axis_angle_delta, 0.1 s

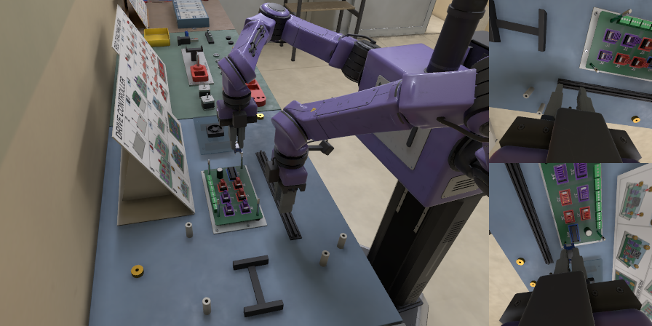R 466 -175 122, -1 0 -100, 99 -10 -1, 10. L 424 47 105, 1 -1 -100, -10 -99 1, 30. Base. Camera 707 562 696, -26 -72 -64, -95 32 3

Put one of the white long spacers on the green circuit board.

right position: 1.4 0.7 -3.8; rotation: 0.38 -0.93 -0.02 0.7; gripper: 0.0
left position: -3.2 6.6 -1.5; rotation: 0.60 0.80 0.04 0.5
base: 0.0 0.0 0.0
